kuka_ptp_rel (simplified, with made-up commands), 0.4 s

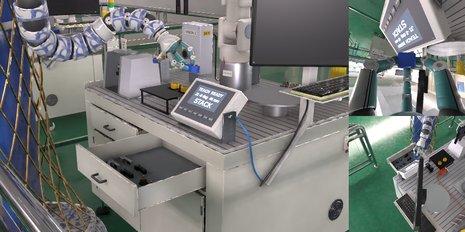R joints -31 2 -16 32 -60 -27 -51, 700 -32 449, 73 -23 -64, 50 82 27, 26, tips 0 -26 146, 20 13 146, -10 6 143. Torso joints 759. Camera 916 -1732 804, -15 94 -32, 99 16 -1

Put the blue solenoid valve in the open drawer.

PTP_REL {A1 1.15, A2 -3.17, A3 -1.00, A4 -0.03, A5 -4.53, A6 2.21, A7 10.54}
GRIP(10.7)
